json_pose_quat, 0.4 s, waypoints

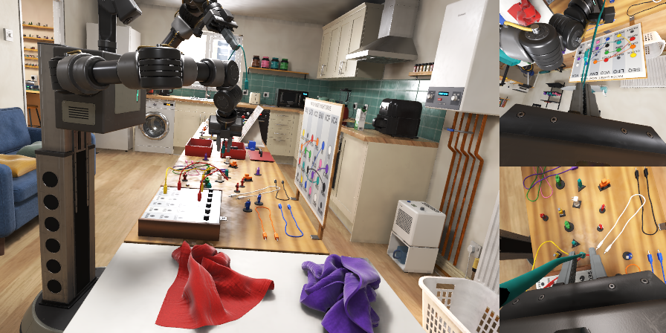R 525 -86 991, -9 49 -86, 98 17 0, 24. L 538 -110 1333, 61 -35 -71, 50 87 0, 3. Base. Camera 716 -1257 1215, -8 97 -23, 99 10 10
{"right": {"position": [0.525, -0.086, 0.991], "rotation": [0.199, -0.620, -0.740, -0.167], "gripper": 0.024}, "left": {"position": [0.538, -0.110, 1.333], "rotation": [0.370, 0.240, 0.892, -0.099], "gripper": 0.003}, "base": [0.000, 0.000, 0.000]}

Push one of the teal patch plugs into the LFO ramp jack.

{"right": {"gripper": 0.000}, "left": {"position": [0.538, -0.110, 1.334], "gripper": 0.000}}
